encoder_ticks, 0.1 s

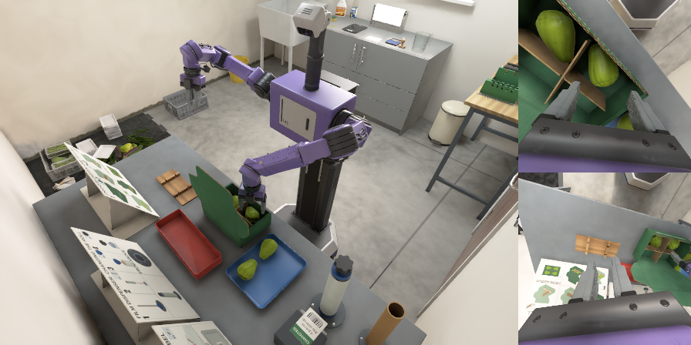R joints 155 78 58 115 -23 -126 57, 413 -338 371, 20 10 -98, -42 91 0, 25. L joints 122 21 45 104 -48 -64 116, 474 91 99, 2 0 -100, -57 82 -1, 78. Torso joints 785. Base. Camera 986 694 1066, -48 -53 -70, -73 68 -1
3809,2939,2710,3358,1786,611,2701,25,3437,2281,2558,3234,1504,1325,3365,78,785,0,0,2048

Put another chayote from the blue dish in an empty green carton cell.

3810,2938,2711,3359,1787,611,2702,25,3559,2353,2483,3359,1362,1374,3441,78,785,0,0,2048
